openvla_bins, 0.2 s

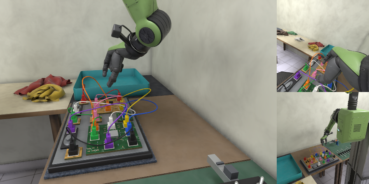R -96 -44 570, -41 83 38, -37 -54 76, 29, tips 15 16 124, 15 78 125, 6 43 74, -10 40 66. Base. Camera 359, -1 -95 -32

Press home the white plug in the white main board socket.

135 104 100 128 122 159 92 128 126 128 128 130 128 128 128 128 128 128 128 128 128 128
